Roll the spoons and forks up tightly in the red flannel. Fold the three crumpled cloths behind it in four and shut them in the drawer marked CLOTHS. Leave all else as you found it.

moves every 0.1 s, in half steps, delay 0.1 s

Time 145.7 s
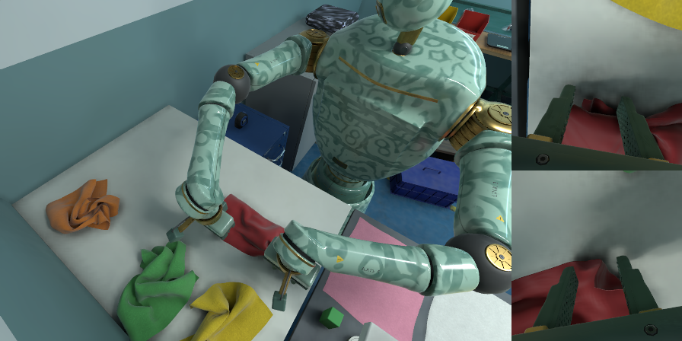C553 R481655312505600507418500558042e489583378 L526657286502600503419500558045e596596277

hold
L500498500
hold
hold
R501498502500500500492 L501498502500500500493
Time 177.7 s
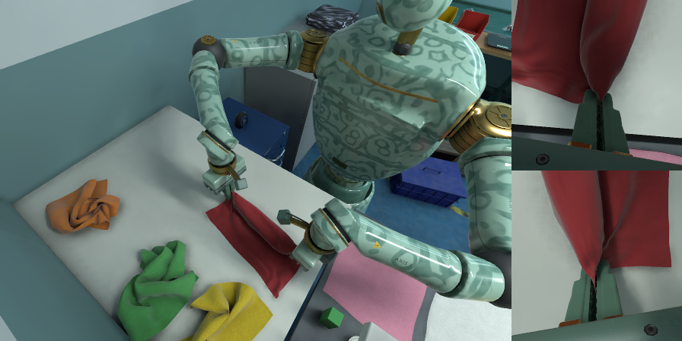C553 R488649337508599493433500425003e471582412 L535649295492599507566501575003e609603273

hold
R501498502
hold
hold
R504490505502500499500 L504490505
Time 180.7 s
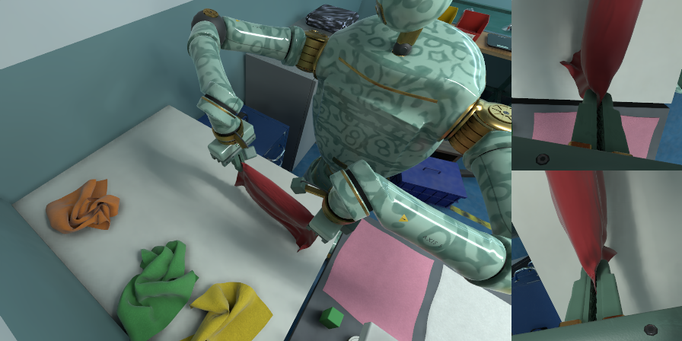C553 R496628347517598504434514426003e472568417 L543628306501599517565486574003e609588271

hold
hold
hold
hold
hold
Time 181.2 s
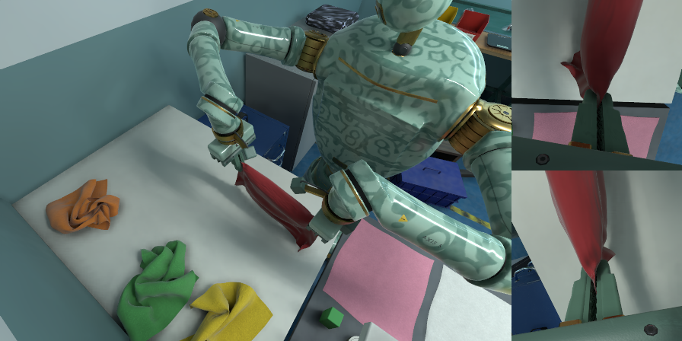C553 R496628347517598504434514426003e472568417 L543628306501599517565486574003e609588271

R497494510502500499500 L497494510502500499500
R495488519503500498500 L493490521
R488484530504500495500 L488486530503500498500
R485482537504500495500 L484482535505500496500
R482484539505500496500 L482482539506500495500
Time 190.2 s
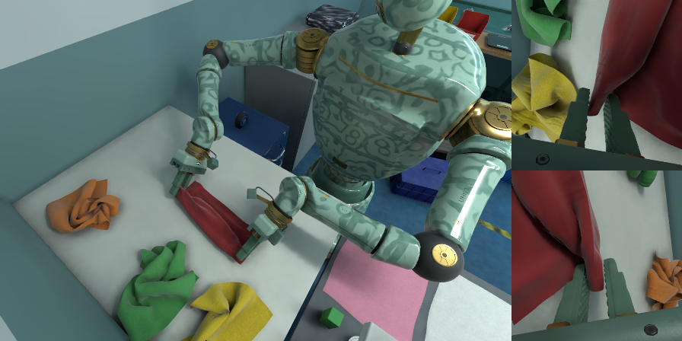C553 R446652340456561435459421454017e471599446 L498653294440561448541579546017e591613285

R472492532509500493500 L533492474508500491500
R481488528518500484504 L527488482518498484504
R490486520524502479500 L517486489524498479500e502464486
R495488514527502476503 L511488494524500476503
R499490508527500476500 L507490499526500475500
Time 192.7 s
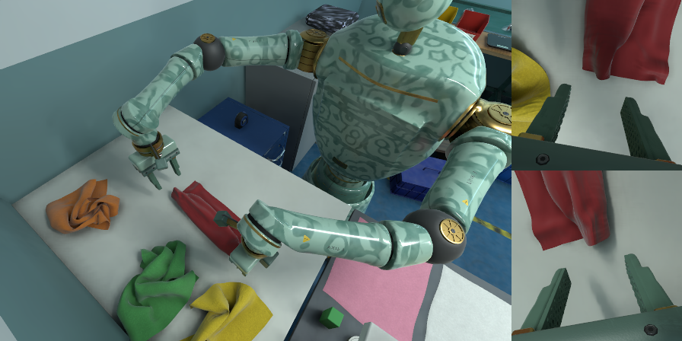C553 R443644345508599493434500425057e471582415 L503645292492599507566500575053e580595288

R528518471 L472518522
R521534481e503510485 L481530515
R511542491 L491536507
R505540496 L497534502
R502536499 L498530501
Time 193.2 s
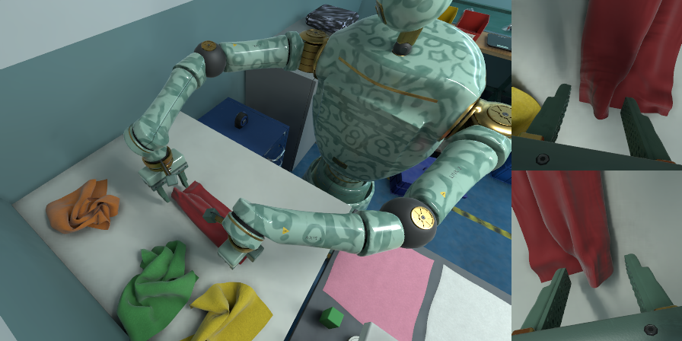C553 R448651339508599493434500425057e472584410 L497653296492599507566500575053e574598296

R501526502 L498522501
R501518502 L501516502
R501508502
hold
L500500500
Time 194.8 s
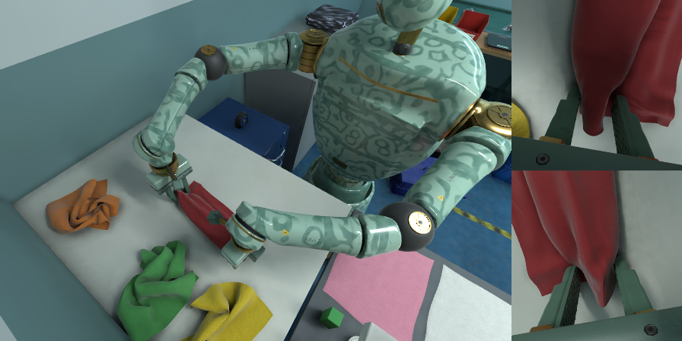C553 R450657341508599493434500425028e471587411 L498657298492599507566500575026e575601295

R508500507500500500493 L505500506500500500493
R508500507 L506500508
R506500508500500500493 L508502507500500500493
R506500508 L508500507
R506500508500500500495 L506500505500500500496
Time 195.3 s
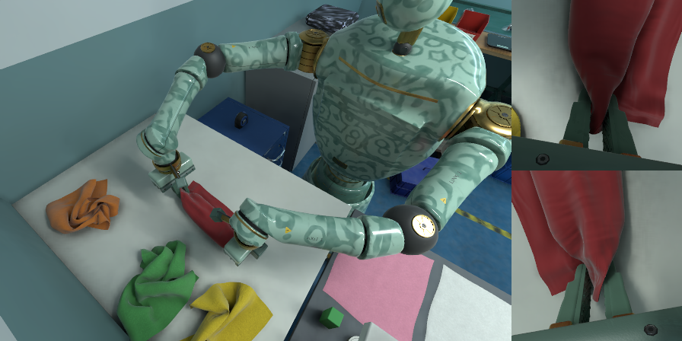C553 R451657343508599493433500425014e471587414 L500657300492599507566500575013e576601294

R506500505 L505502506
R505500506500500500495 L505502506500500500495
R505500506 L505500506
R504500505
L502502503
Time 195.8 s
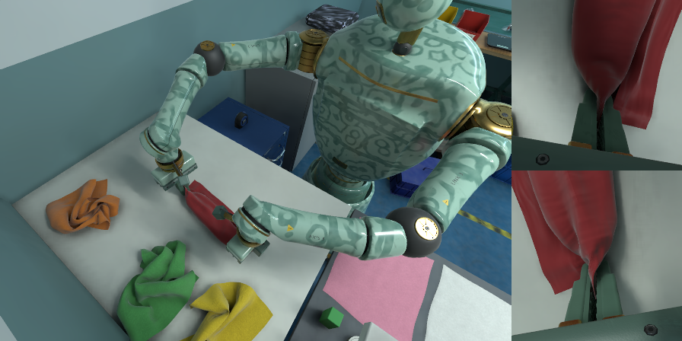C553 R453657344508599493434500425004e470586416 L501657301492599507566500575003e577602293

hold
hold
hold
R502490499494500505500 L500492500494500505500
R500482497489500511500 L500482500486500511500
R498478497481500518500 L499476498481500518500
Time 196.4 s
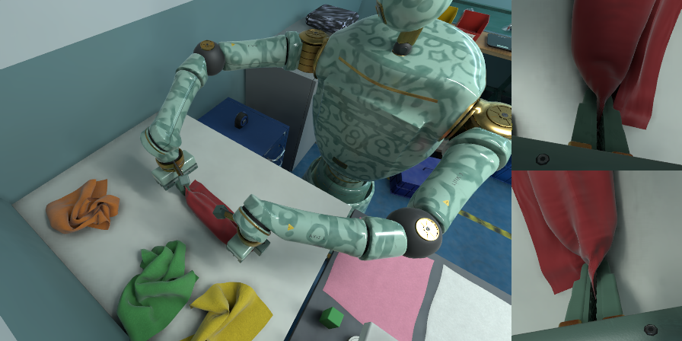C553 R453656344507599492434498425003e470586417 L501657301491599505566502575003e578602292

R496480495474500522500e495488552 L498478497474500522500
R496484495471500525500 L498484497473500524500
R498486497471500525500 L498486497472500526500e520494480
R498492497471500525500 L496492495472500526500
R498496497471500525500 L496494495472500526500
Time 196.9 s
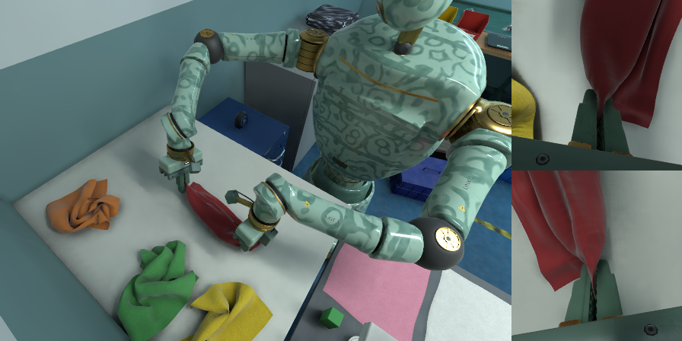C553 R452652343487595470437469429003e469584430 L500652300471594483563532571003e584600286

R498496497472500526500 L498496497473500524500
R496496495472500526500 L498496497473500524500
R496498495471500525500 L496498495471500525500
R496498495471498525500 L496498495472500526500
R496498495472498526500 L498500494472500526500
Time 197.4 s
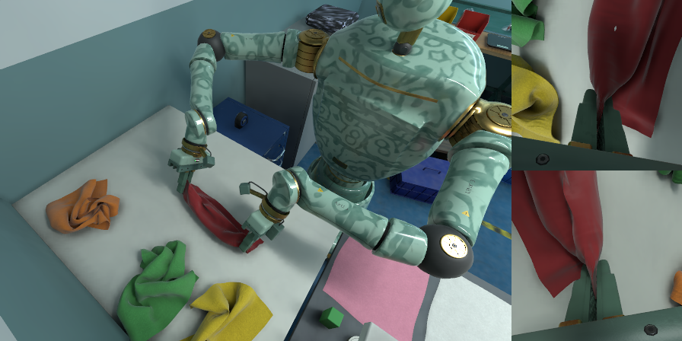C553 R451651341467579448447439441003e469589441 L499651299452578461552562559003e587603284

R496500495472500526500 L498500494471500525500
R496502495473500524500 L498502497474500522500
R496502498478500520500 L497504500479500519500
R499502498484500515500 L497502500484500515500
R499502498489500511500 L499502498489500511500
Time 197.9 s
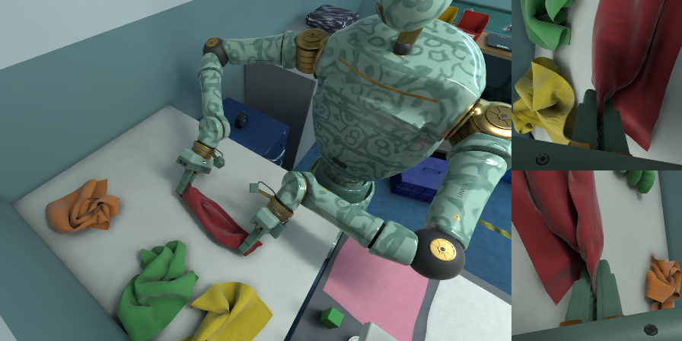C553 R450652340454556432462418458003e471598447 L498652298437556446537583542003e589609285

R499502498493500508500
hold
hold
hold
R501486502495500504500 L503486500494500505500
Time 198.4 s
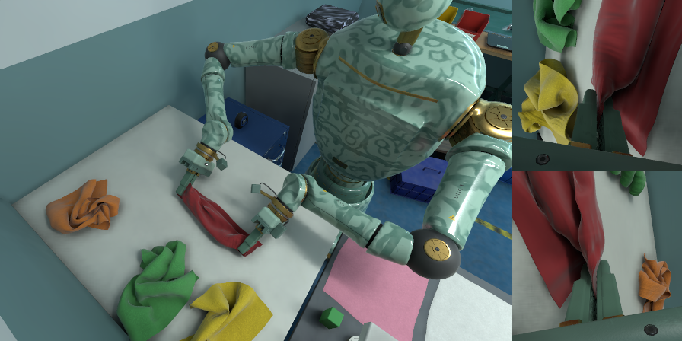C553 R450652340451550429467413462003e472601448 L498652298435550443533587538003e589611286

R501474504491500507500 L503474500489498509500e499494498
R501472504489500511500 L503474500489498511500
R501476502485500514500 L503476500487500513500
R500482500485500514500 L503484500484500512500
R501486502486500511500 L503488500486500511500
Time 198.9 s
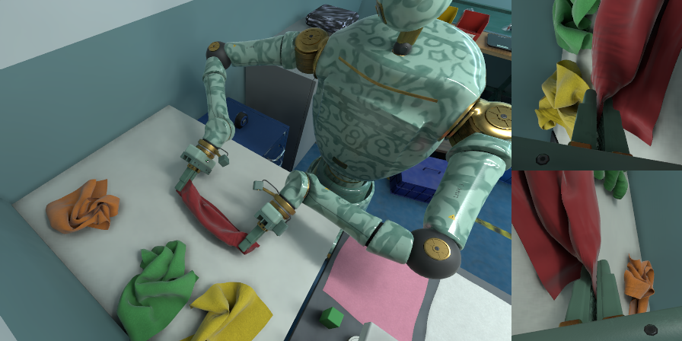C553 R450647340448541425473409469003e473602451 L498648298432540439526591531003e589611286

R501492502491500507500 L501492502492500509500
hold
hold
hold
hold
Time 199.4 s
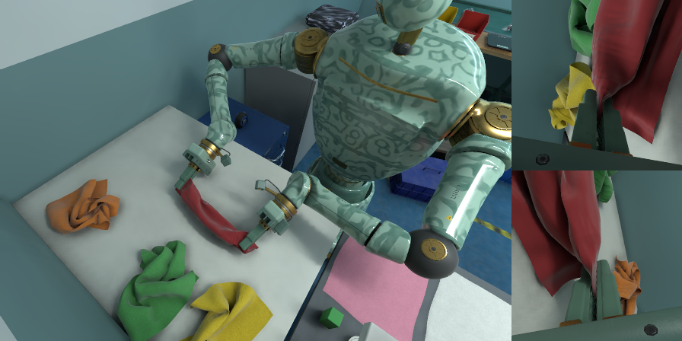C553 R450646341446533423478406475003e474604452 L498646298429532437521595524003e589612286

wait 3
R502486503494500505500 L502486503494500505500
R505470509489500511500 L503470508487498510500
R505458519481500518500 L505460516481500518500
R502454526476500521500e510500530 L505454526476500521500e490510513
R500460536474500522500 L500460536474500522500e483512521
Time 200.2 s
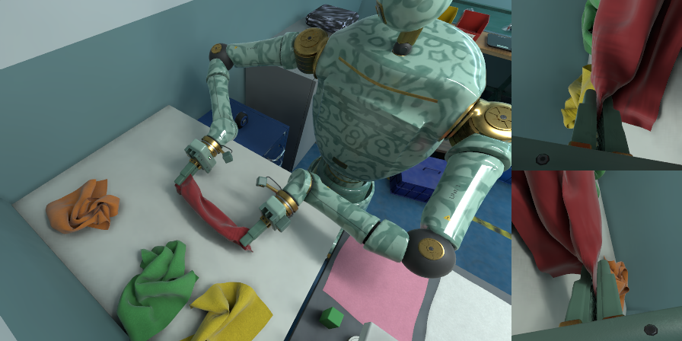C553 R450641342443523421485403483003e475605455 L499641300428522434515597517003e589613287

R497468545476502521500 L495468542477502523500e478518527
R494478551479502519500 L490478546480502520500e475520530
R489480551482502516500 L486480547482502516500
R485484552485502514500 L481484548485504514500
R484486551487504513500 L480486546489504511500
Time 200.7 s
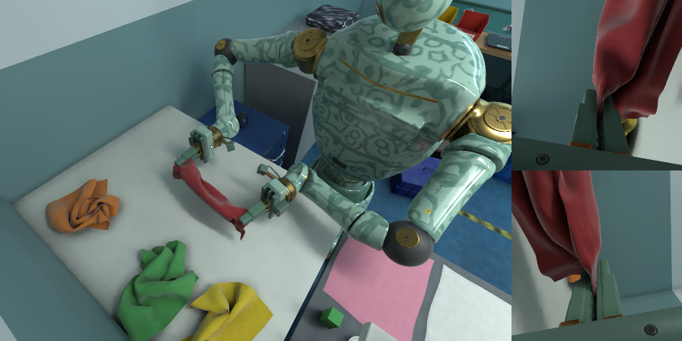C553 R449633354441497419502400502003e479604465 L496634310425496434497600497003e583617294

R482488549489504511500 L477488546490504510500
R481490550491504507500 L476492544491504507500
R479492552492504506500 L476494547492504506500e473498536
R479492552495504506500 L476494547495504506500
R478494550495504506500 L474492545496504505500
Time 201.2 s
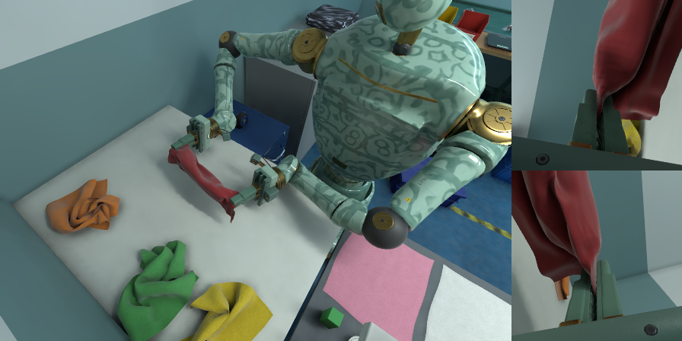C553 R444631367439485422510401511003e482601472 L490631322424484437489599488003e576619304

R480496549495504504500 L473496544497504502500
R478496550495504504500 L473496544497504502500
R478496550497506502500 L475496542497504502500
R480496543 L477496538498504501500e479492534
R484498535498504501500 L479498532e481490530
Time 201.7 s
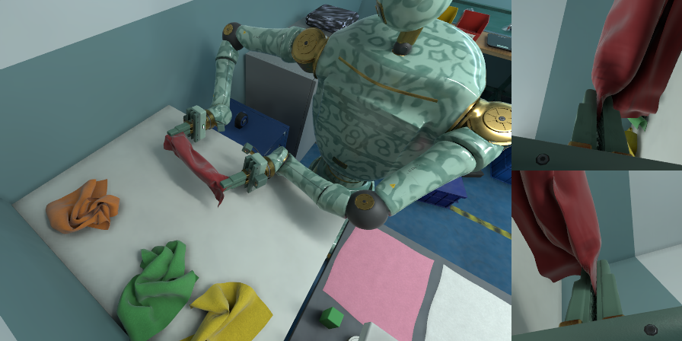C553 R438630381437480425514402514003e485596478 L482630334422479440485598486003e569620315

R488498527 L486498524500502500500
R490498520500502500500 L491498517
R496496511 L495498509
hold
hold
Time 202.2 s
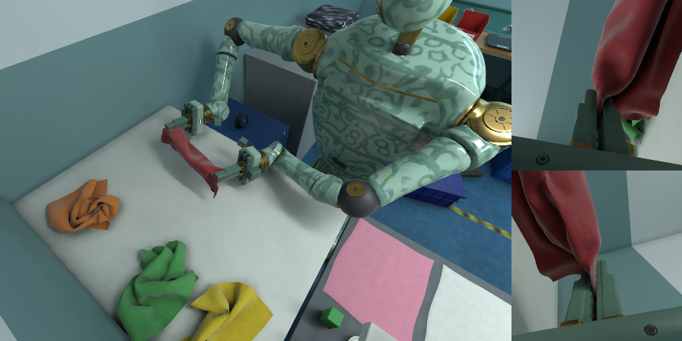C553 R434630387436480426515402514003e487594481 L478630340422479442485598486003e566618320

hold
hold
L503498500
hold
hold
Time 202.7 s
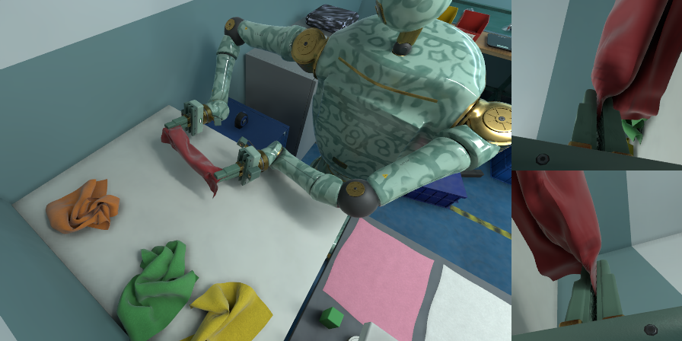C553 R434630387435480426515402514003e487593481 L478630340421479442485598486003e566618320

hold
hold
hold
hold
R505502504505500494500 L504502502505500496500
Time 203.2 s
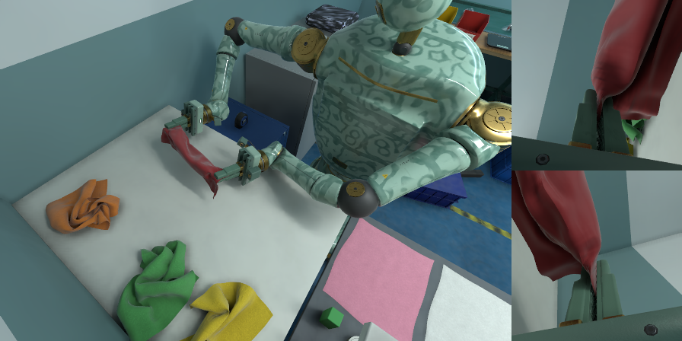C553 R434630387436480426515402514003e487593481 L478630340421479442485598486003e566618320

R506506505511500489500 L506506505511500489500
R506510505517502482500 L508510507518500481500
R505516506522502476500 L506514505522500476500
R504520505525500473500 L505520504523500474500
R502522503525500473500 L501522502523502474500e503494490
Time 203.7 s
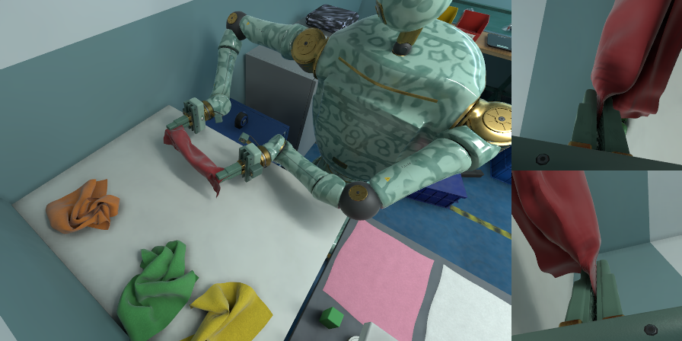C553 R435633388433497426502400502003e489589484 L479633341420497440498600498003e567619319

R499528498525500473500 L498526497525500473500e500490490
R494530492525500473500 L494528492525500473500e498490491
R486534488523500474500 L487532490524500476500e499492493
R483534485520500477500 L482534483521500478500e498488494
R481532482517500479500 L480532480517500482500
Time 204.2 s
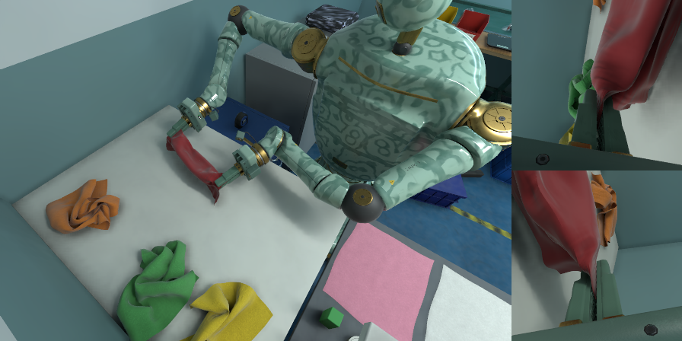C553 R434640387437529428479404480003e490586485 L478640339423528443521596520003e567617317

R478528479513500485500 L477528477513500485500
R477526477511500489500 L476526478511502489500
R477526480508500491500 L476526478508502491500
R478522482507500492500 L480522480507500492500
R482518483506500495500 L483518485505500494500
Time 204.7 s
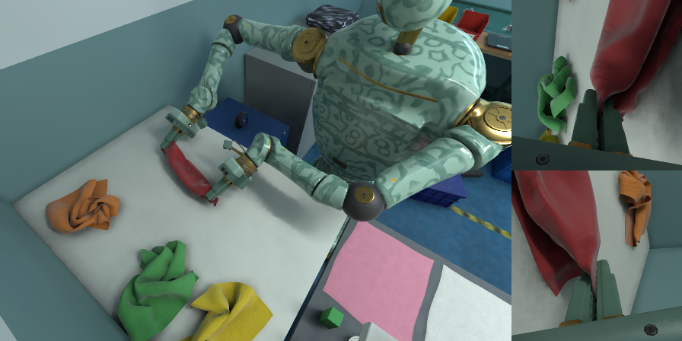C553 R428648381442545432466411470003e485592479 L471649333428545448533589531003e566614316

R489514489505500496500 L489514489505500496500
R492510493503500498500 L493510491503500498500
R496506498 L496504495
R499502498502500499500
hold
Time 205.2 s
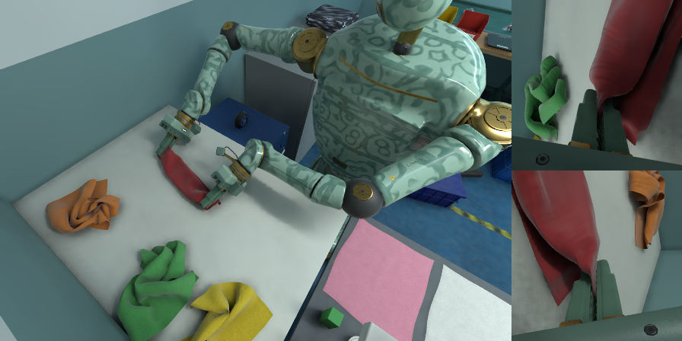C553 R424652378444549434463413466003e483595475 L468653330429549449536587534003e565614318

hold
hold
hold
hold
hold
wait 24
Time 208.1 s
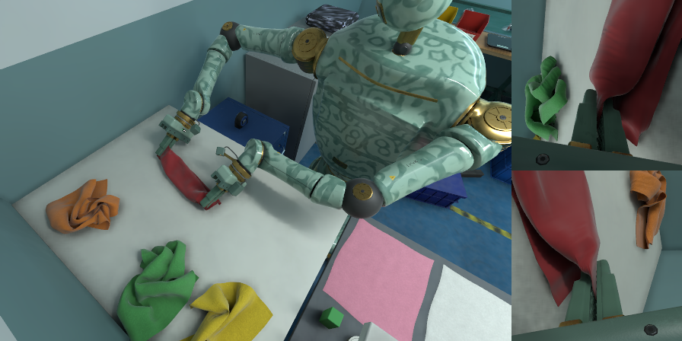C553 R424652378444550434463414466003e483595475 L468652331429549449536587534003e565614318

hold
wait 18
R501498502500500500510 L500498500500500500510
R500498500500500500504 L500498500500500500504
R500498500500500500505 L499498498
R499498498 L499496498500500500497
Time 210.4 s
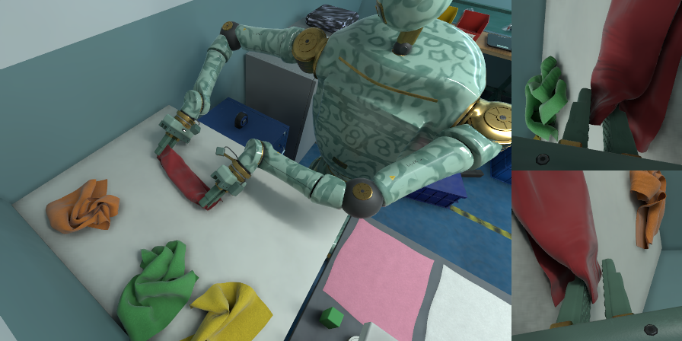C553 R424652378444550434463414466004e483595475 L468652330429549449536587534013e565614318

R499494498500500500506 L499494498500500500512
R499492498 L499494498
R499492498 L499494498
L500494500
hold
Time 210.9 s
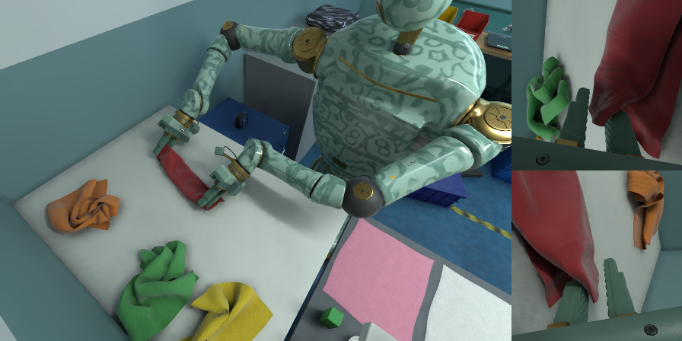C553 R424651377444550434463414466017e483595475 L468652330429549449536587534017e565613318

hold
hold
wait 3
R488498514 L513498485
R474496528 L527498469e518498458
R471492535 L534494466
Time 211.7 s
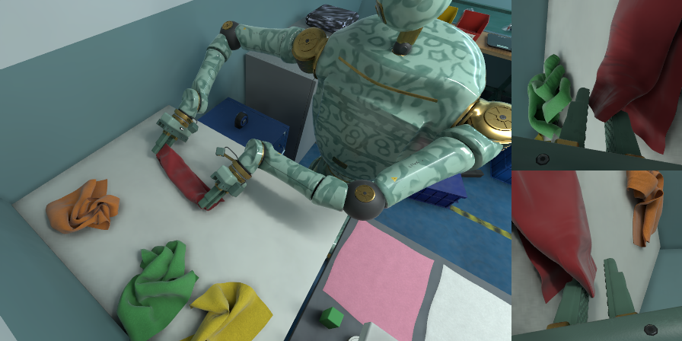C553 R422651379444550434463414466017e483595475 L469651328430549449536587534017e566613316

R478486537500500500508 L534488476500500500508
R491478540 L532478493
R501472534 L526472505
R504480522 L516480505
hold
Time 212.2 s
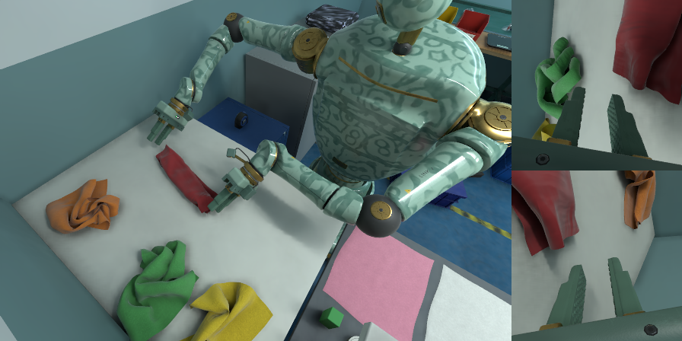C553 R418646388444550434463414466025e486590480 L477646325429549449536587534025e571613306

L500500500
hold
hold
hold
L504500505502498493493
L506500511506492485483
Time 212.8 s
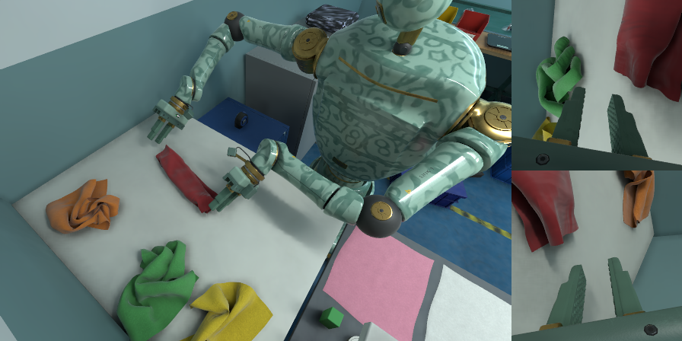C553 R418646389444550434463414466025e486589481 L477646325429549449536587534025e571613306

L506502518511488479500
L505504526514486476494
L506508534518488474500
L505512539518492474500
L502518539518496478500e481490538
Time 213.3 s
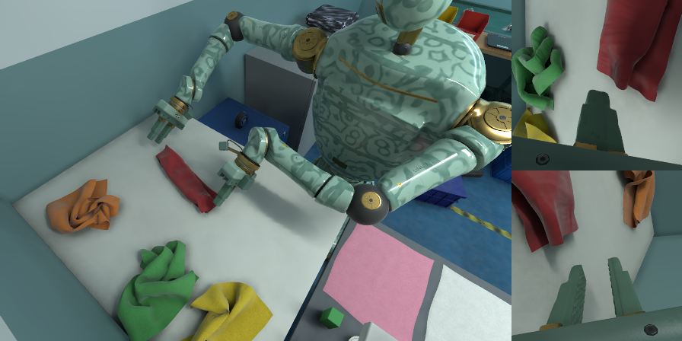C553 R418646389444550434463414466025e486589481 L479648330445567449548575547000e566613314

L498524537517498482500
L497526525510500490500
R500498500 L498526514
L498522504
L500514503
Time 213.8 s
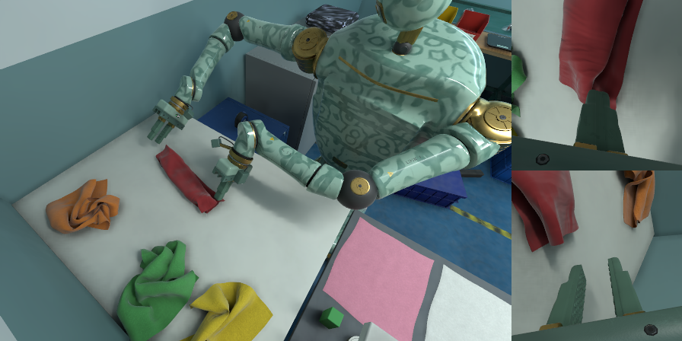C553 R418646389444550434463414466025e486589481 L478654337456579456556562555000e563612322

L501506502
hold
hold
hold
hold
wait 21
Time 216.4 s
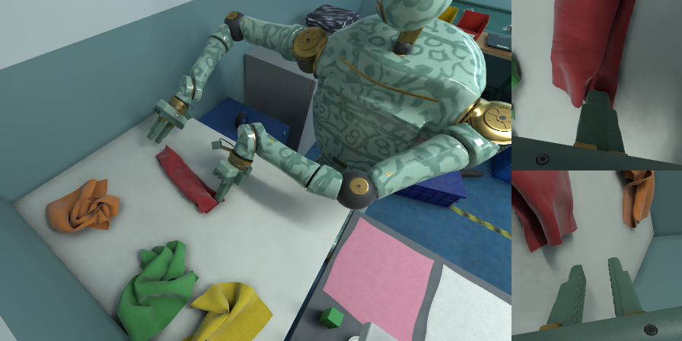C553 R418646389444550434463414466025e486589481 L478656338456578456556562555000e563613323

hold
R503488500 L508502501502500499500
R507474502500500500495 L517502502502498499500
R512462503 L531502504503498498500
R518460504502500499494 L542504505503496498500
R522464503505498494500 L549504505504494495500
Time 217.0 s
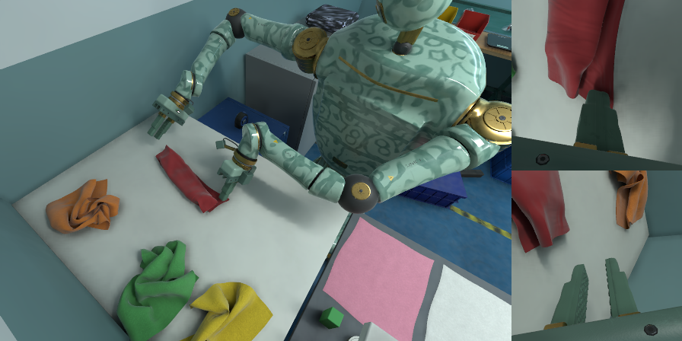C553 R420640389444550434463414466014e488587482 L482656338457579457556561556000e564615321

R527472502509496488496 L553504507507494492500
R530480502515494483500 L551504506508494491500
R531484501520492477500 L546504504508494491500
R532490498523490474500 L541504504508496491500
R530492497522490476490 L535504503508496491500e507506487
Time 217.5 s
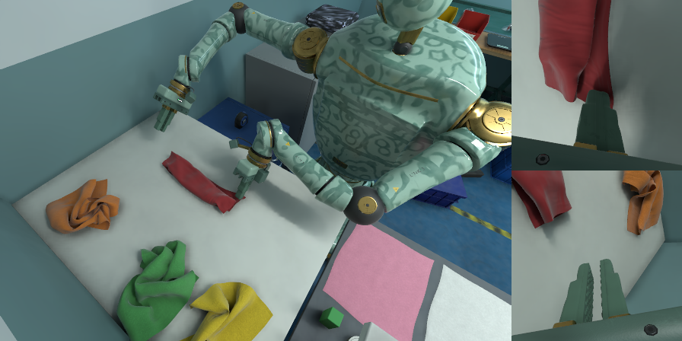C553 R427634390455565439453425454010e490584484 L495656340463584460556554562000e569620316

R526496498518492478500 L530504502507496492500
R522496498517492482500 L524504502505496494500
R516498498515494486500 L520504502505496494500
R512498499510496490500 L514504502
R506498501505498494500 L508504501
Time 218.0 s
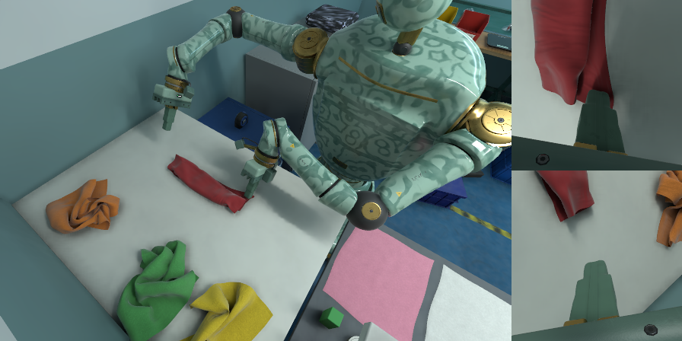C553 R433633389471580448446441439000e487586481 L501656341468588464557548567000e571621314

hold
R500500500
hold
L502504499502500499500
hold
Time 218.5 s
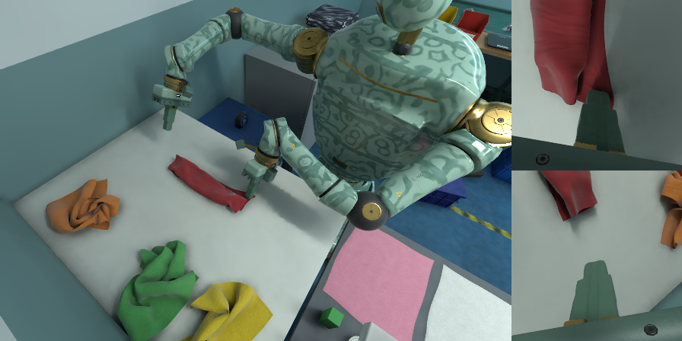C553 R433633390473582449445443438000e486587480 L501656341469588464557548567000e571621314

hold
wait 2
R515500496505500496500 L517504499505498496500
R530500490511498491500 L535504496507496492500
R547498482517494487500 L551504494511496489500
R556498477522494483500 L558504493515496486500
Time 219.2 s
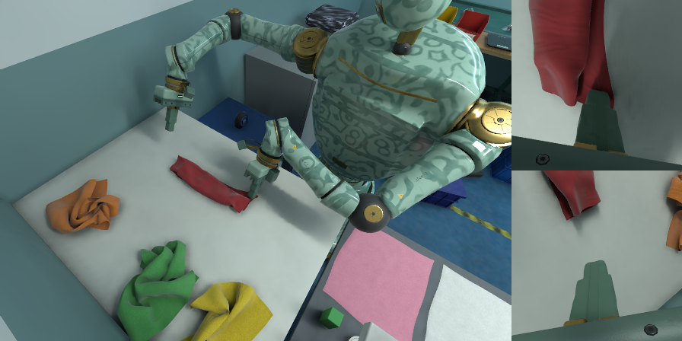C553 R436634389475584452444447436000e485587479 L504656341471589466557545569000e572622312

R562498475522494483500 L561504491515494486500
R562498475519494482500 L559504492515494486500
R562498475518494484500 L555504490514496489500
R560500473516494488500 L553504490514496489500
R559504475514494489500 L550504489511496489500
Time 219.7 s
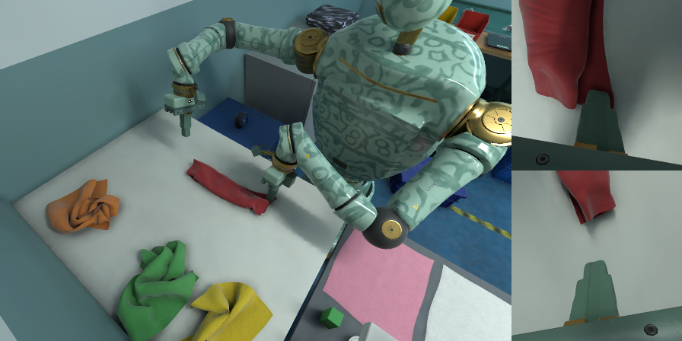C553 R451633383491594467441468425000e479592469 L519657340481596477558529576000e578621302

R559506475514494489500 L547504489511496489500e525502473
R559508475514496489500 L544504491511498489500
R559512475513496490500 L543504490511498491500
R557514476510496490500 L541504491509498493500
R556514477508496491500 L538504491508498491500
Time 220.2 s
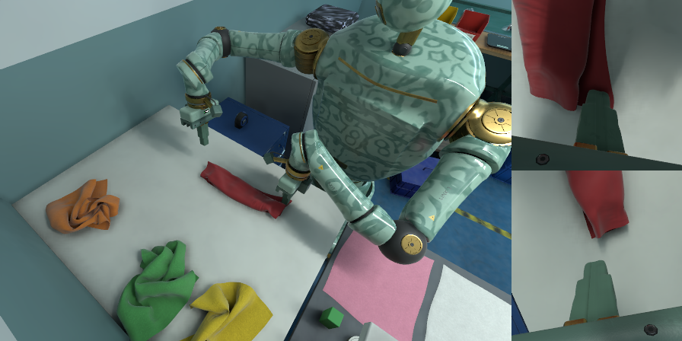C553 R467635376501598479443483420000e474594459 L530657337489599487558516580000e585621294

R548514478508496494500 L531504491508498491500
R541512481 L524504492
R532508485503500498500 L519504492505500496500
R524506492 L515504496
R512504496
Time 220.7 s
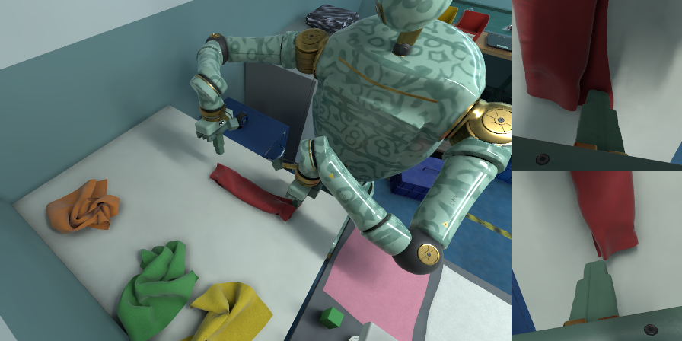C553 R479639370506599485444491418000e472597451 L538657335494600493558509581000e590620290

hold
hold
hold
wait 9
R509504498 L502498499500498500500
R518510497500500503500 L502492499500498503500
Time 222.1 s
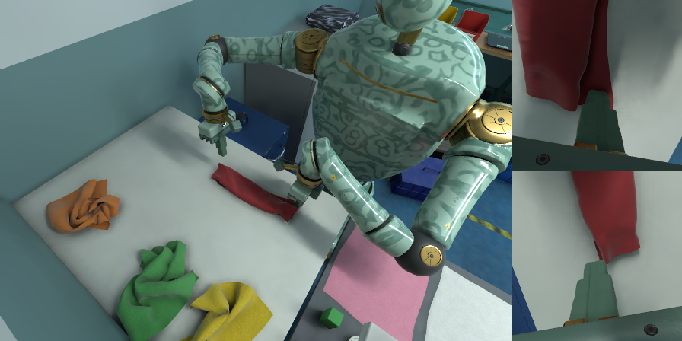C553 R480640370507599485444491418000e472597450 L538657335495600494558508581000e591620289

R525514496499500506500 L502486499499498506500
R532518495499500508500 L500482503499498508500e502498499
R534520494498500507500 L491488507497496510500e495502506
R532520495498500504500 L481496512496496508500e485504514
R528518496498500504500 L472498516495498506500e478504520
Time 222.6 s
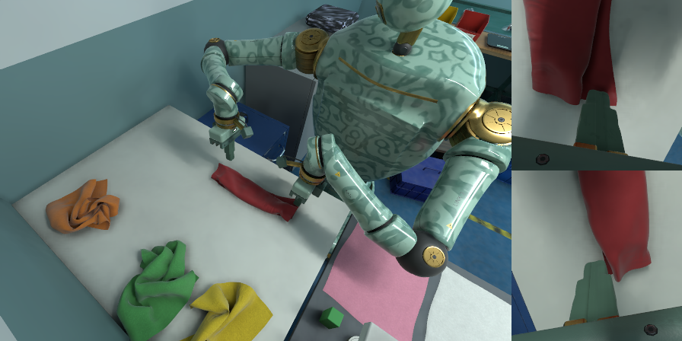C553 R487644369502599484444488418000e472599448 L538654335490599493555512582000e591620289

R526516495 L468498520496500505500
R524514494498500501500 L464500523496500505500
R522514493498500501500 L465500520496498505500
R524518492498500504500e499506486 L464500515
R525522490498500504500 L466502511
